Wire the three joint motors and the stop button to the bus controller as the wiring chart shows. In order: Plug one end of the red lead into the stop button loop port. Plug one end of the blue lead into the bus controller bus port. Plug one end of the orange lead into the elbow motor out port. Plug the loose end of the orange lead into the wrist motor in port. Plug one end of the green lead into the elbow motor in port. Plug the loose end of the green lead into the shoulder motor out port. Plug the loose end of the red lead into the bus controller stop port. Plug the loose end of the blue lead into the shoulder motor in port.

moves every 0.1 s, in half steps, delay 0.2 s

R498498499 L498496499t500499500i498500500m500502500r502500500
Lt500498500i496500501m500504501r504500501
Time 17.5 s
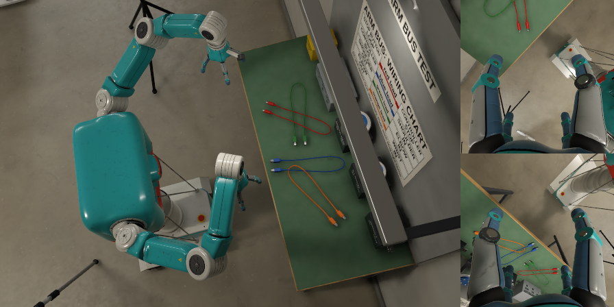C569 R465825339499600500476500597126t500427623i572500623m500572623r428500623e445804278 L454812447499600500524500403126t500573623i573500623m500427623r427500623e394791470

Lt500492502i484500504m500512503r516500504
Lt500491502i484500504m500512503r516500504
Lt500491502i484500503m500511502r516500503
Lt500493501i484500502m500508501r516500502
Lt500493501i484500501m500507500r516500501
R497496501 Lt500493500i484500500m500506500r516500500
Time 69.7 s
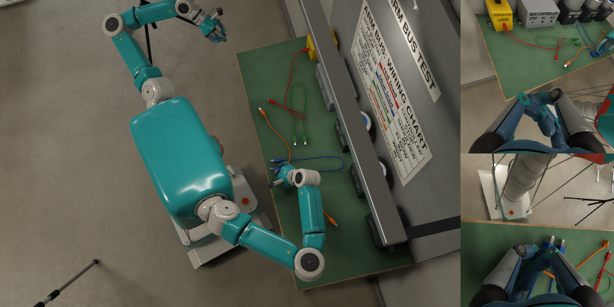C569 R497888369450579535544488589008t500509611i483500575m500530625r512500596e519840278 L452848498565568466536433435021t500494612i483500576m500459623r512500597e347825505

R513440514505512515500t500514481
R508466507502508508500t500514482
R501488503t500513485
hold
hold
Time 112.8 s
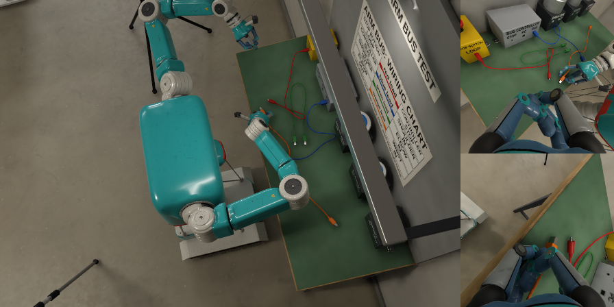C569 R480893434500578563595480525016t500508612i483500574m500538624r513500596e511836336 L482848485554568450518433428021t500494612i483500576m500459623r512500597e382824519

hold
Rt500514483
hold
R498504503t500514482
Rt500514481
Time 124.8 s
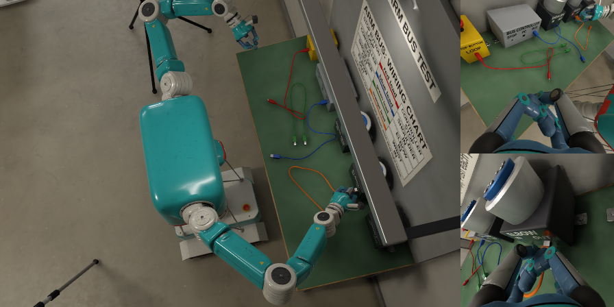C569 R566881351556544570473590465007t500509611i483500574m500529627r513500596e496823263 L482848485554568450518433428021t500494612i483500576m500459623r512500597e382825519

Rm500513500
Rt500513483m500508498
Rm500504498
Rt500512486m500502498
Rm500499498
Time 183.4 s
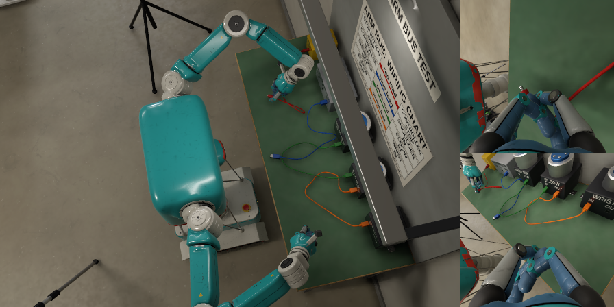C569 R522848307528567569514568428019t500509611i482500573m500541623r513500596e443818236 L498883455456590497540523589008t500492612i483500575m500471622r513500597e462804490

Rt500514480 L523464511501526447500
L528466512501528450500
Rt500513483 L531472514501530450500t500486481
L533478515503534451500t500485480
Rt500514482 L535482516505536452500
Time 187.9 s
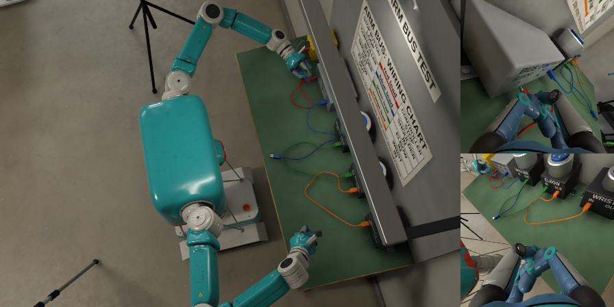C569 R522848307528567569514568428019t500509611i482500573m500541623r513500596e443818236 L535882469564530429515405473008t500492611i483500575m500471622r513500597e437833518

Lt500485480
Rt500514482
Rt500514481 Lt500486482
Rt500514480 L500498500500502500500
L504496500500506500500
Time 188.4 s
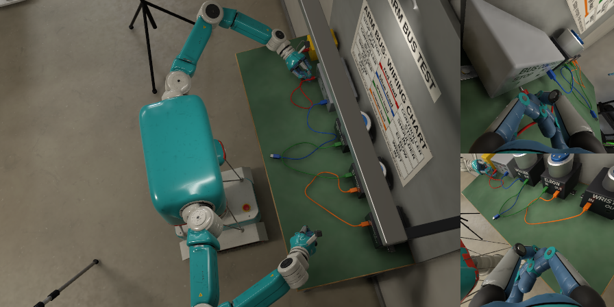C569 R522848307528567569514568428019t500509611i482500573m500541623r513500596e443818236 L535882469564530429515405474008t500492611i483500575m500471622r513500597e437833518

Rt500513483 L509496501500510500500t500485481
L511496502t500485480
Rt500514482 L508498502
Rt500514481 L505496503t500486482
Rt500514480 L507494504
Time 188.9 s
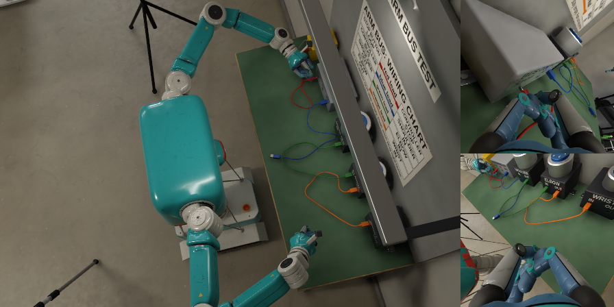C569 R522848307528567569514568428019t500509611i482500573m500541623r513500596e443818236 L537882470560530426514405473008t500492611i483500575m500471622r513500597e441833517

L509496501
Rt500514483 L509500496501500498500t500485481
Lt500485480
Rt500514482 L503496502
Rt500514481 Lt500485482
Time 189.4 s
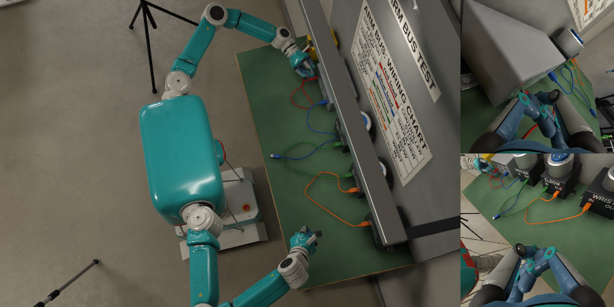C569 R522848307528567569514568428019t500509611i482500573m500541623r513500596e443818236 L538882469560530426514405473007t500492611i483500575m500471622r513500597e442833516

Rt500514480
hold
Rt500513483 L503496502
Lt500485480
Rt500514482
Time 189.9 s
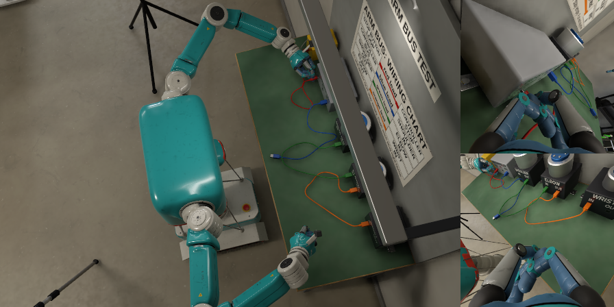C569 R522848307528567569514568428019t500509610i482500573m500541623r513500596e443818236 L538882470560530426514405473007t500492612i483500575m500471622r513500597e442833516

Rt500514481 Lt500486482
Rt500514480 Lm500502498
Lm500492499
Rt500513483 Lt500485481m500491499
Lt500485480m500489500
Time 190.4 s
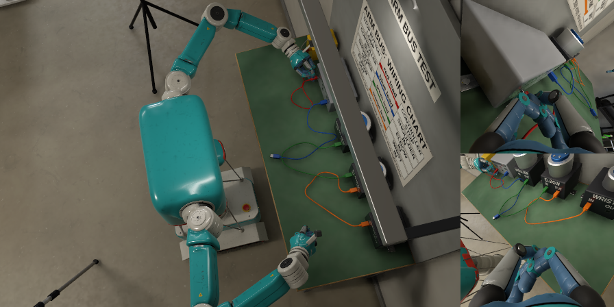C569 R522848307528567569514568428019t500509610i482500573m500541623r513500596e443818236 L539882470560530426514405473009t500492611i483500575m500470621r513500597e442833516

Rt500514482 Lm500491501
Rt500514481 Lt500486483m500495502
Rt500514480
Lt500486482m500497502
Rt500514483 Lt500486481m500497502
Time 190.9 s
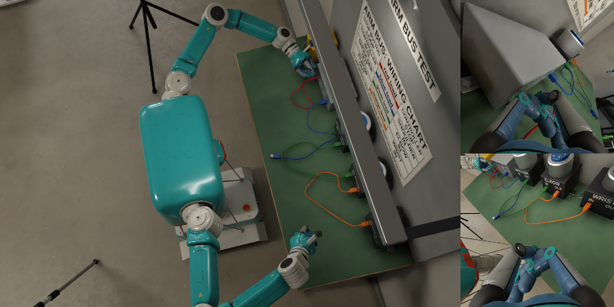C569 R522848307528567569514568428019t500509611i482500573m500541623r513500596e443818236 L539882470561530426514405473018t500492611i483500574m500460622r513500597e442833516

Lt500485480m500496502
Rt500514482 Lm500496500
Rt500514481 Lt500486482m500496499
Rt500514480 Lm500496498
L498498499m500495497
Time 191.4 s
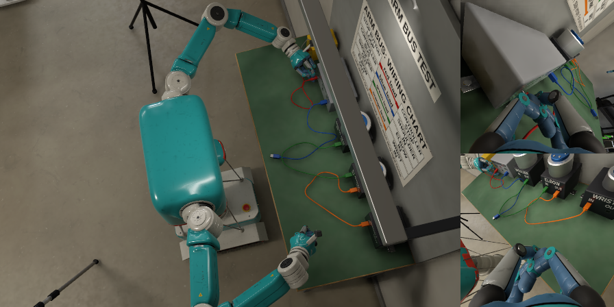C569 R522848307528567569514568428019t500509611i482500573m500541623r513500596e443818236 L539882470561530426514405472018t500491611i483500574m500459624r513500596e442833516

Rt500513483 L494496499501494505500t500486480m500495497
L488494497503488511500t500485479m500494498
Rt500514482 L480494495506482513500m500493500
Rt500514481 L479494492507480516500t500486482m500497502
Rt500514480 L484500491505482515500m500503503
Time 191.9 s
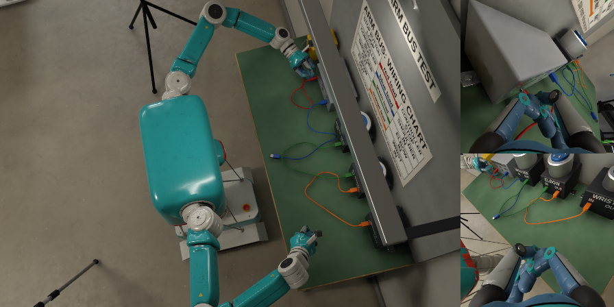C569 R522848307528567569514568428019t500509611i482500573m500541623r513500596e443818236 L537881469564536432522407471021t500491610i483500574m500456621r513500596e439829517

L493506489505484512500m500505503
Rt500513483 L496504491504490509500t500486480m500504501
L498500496m500503500
Rt500514482 L498498499500500500500t500486483
Rt500514481 Lm500500499
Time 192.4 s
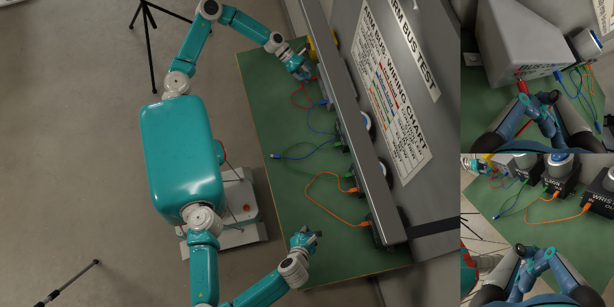C569 R522848307528567569514568428019t500509611i482500573m500541623r513500596e443818236 L535883468567545441534411471018t500491610i483500574m500459624r513500596e438824517

Rt500514480 Lt500486482m500499500
Lt500486481
Rt500513483 Lt500485479
Lt500485480m500509501
Rt500514482 Lt500486482
Rt500514481 Lm500510500
Rt500514480 Lm500511500
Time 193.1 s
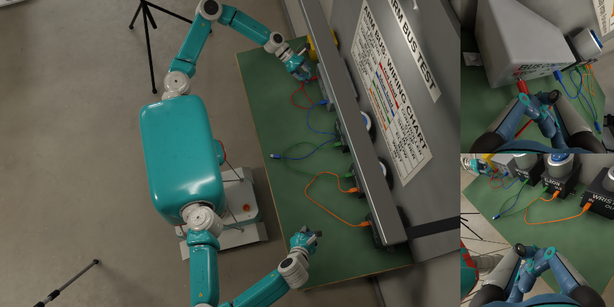C569 R522848307528567569514568428019t500509611i482500573m500541623r513500596e443818236 L535883468567545441534411471015t500491611i483500574m500463624r513500596e438824517

Lt500486481m500510499
Rt500514483 Lm500507499
Lt500486482
Rt500514482
Rt500514481 Lt500486482m500503499
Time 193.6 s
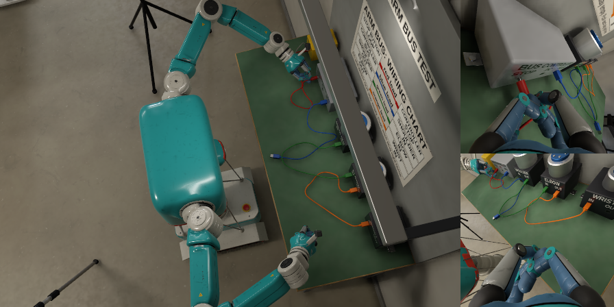C569 R522848307528567569514568428019t500509611i482500573m500541623r513500596e443818236 L535883468567545441534411471002t500491611i483500574m500476623r513500596e438824517

Rt500514480 Lm500503499
Lm500503499
Rt500513483 Lt500487485m500503499
Lt500487486
Rt500514482 L500496500
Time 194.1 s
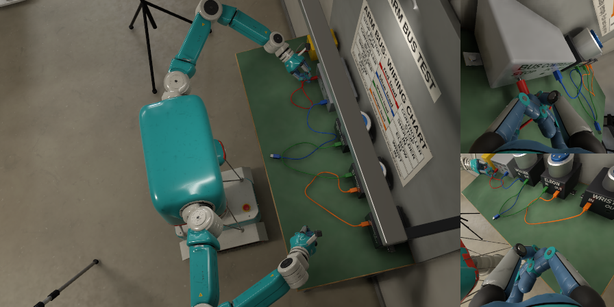C569 R522848307528567569514568428019t500509610i482500573m500541623r513500596e443818236 L535883468567545441534411471000t500491610i483500574m500477623r513500596e438824517

Rt500514481 L504498500m500503500
Rt500514480 L509498501
L508498502m500501500
Rt500513483 L508498502m500499500
L509498505t500487484m500498500
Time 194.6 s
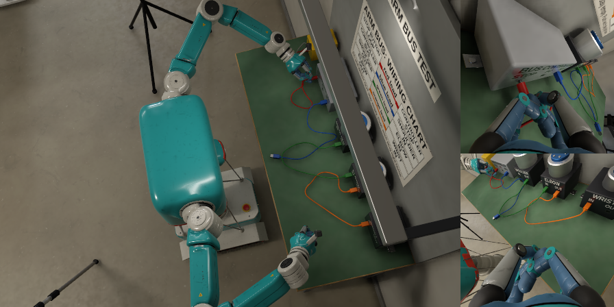C569 R522848307528567569514568428019t500509610i482500573m500541623r513500596e443818236 L536883468567545441534411471000t500491612i483500574m500478623r513500597e439824516

Rt500514482 L510496506m500497500
Rt500514481 L512496507
Rt500514480 L515496506501498498500t500488487
L517498507m500501500
Rt500514483 L517498507
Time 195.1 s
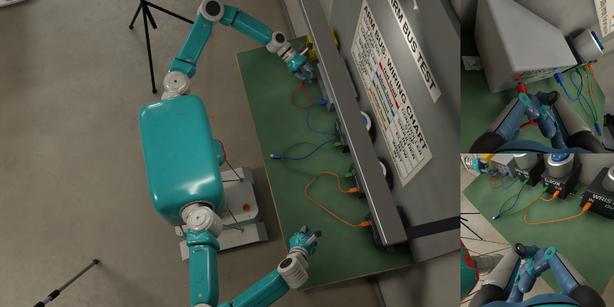C569 R521848307528567569514568428019t500509610i482500573m500541623r513500596e443818236 L537883468567545441534411471001t500490610i483500574m500475623r513500596e440824516

hold
Rt500514482
Rt500514481
Rt500514480 Lt500488486
Lt500488485m500491500
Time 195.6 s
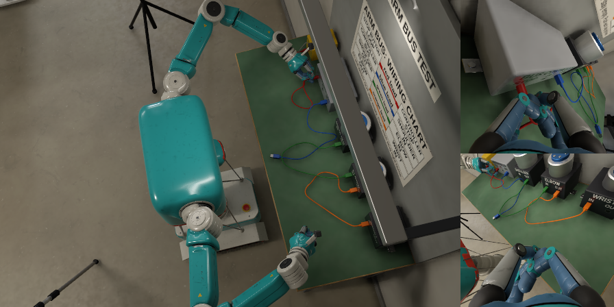C569 R521848307528567569514568428019t500509611i482500573m500541623r513500596e443818236 L538883468567545441534411471001t500490611i483500574m500476623r513500596e441824515

Rt500513483 Lt500488484
Lm500490500
Rt500514482 Lt500488487m500490500
Rt500514481 Lt500488487m500491500
Rt500514480
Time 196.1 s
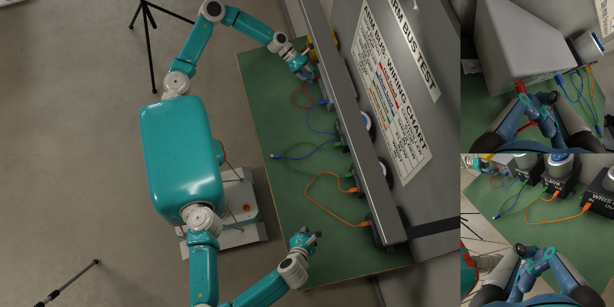C569 R522848307528567569514568428019t500509611i482500573m500541623r513500596e443818236 L538883468567545441534411471011t500490610i483500574m500465624r513500596e441824515

hold
Rt500513483 Lt500488486m500498500
Lt500488485
Rt500514482 Lt500487483
Rt500514481 Lt500487482
Rt500514480 Lt500486481m500498500
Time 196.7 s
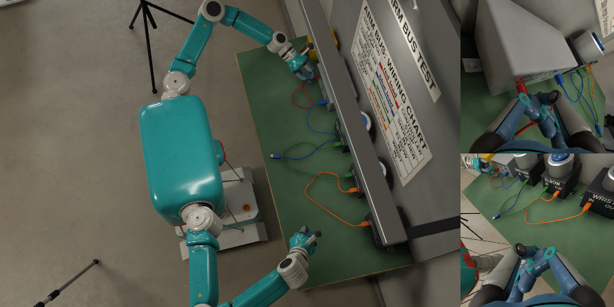C569 R521848307528567569514568428019t500509611i482500573m500541623r513500596e443818236 L538883468567545441534411471018t500491611i483500574m500460623r513500596e441824515

Lt500485479
Rt500513483 Lm500499500
Lt500486483
Rt500514482 L495498504t500486483
Rt500514481 L485492505t500486482
